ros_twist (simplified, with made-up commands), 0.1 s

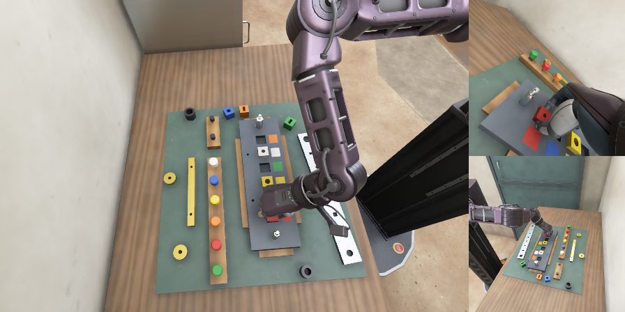R 512 -77 42, 1 0 -100, 93 -36 1, 12, tips 13 23 104, 13 57 105, 6 38 53, -9 36 47, -18 35 43. Base. Camera 630 17 599, -16 -43 -89, -91 41 -3

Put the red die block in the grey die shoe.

twist: {linear: {x: 0.000, y: 0.000, z: 0.000}, angular: {x: 0.00, y: 0.00, z: 0.00}}
gripper: {position: 0.000}
thumb: {thumb_x: -0.001, thumb_y: -0.031, thumb_z: 0.010}
index: {index_x: -0.003, index_y: 0.030, index_z: 0.012}
middle: {middle_x: 0.000, middle_y: 0.000, middle_z: 0.000}
ring: {ring_x: 0.000, ring_y: 0.000, ring_z: 0.000}
little: {little_x: 0.000, little_y: 0.000, little_z: 0.000}
cmd_vel: {linear: {x: 0.000, y: 0.000}, angular: {z: 0.00}}
